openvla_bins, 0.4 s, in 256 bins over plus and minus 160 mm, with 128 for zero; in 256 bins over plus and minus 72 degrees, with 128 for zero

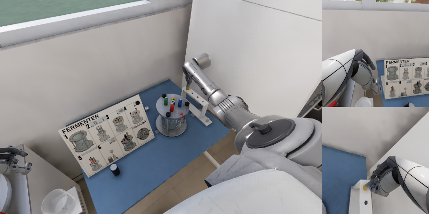R 186 -175 1021, 0 67 74, -9 -74 67, 16, tips 16 33 134, 26 64 135, 6 66 135, -11 44 68. L -438 174 507, 39 24 89, 72 52 -46, 18, tips 16 -27 122, 18 -75 123, 7 -47 80, -11 -43 71. Base. Head -34 48. Camera 1618, 0 -67 -75

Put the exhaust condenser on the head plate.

129 122 121 128 128 128 2 128 129 127 128 127 128 128 126 127 128 129 126 128 128 128 128 128 128 43 128 128 128 128 128 128 128 128 128 128 128 128 128 128 128 128 128
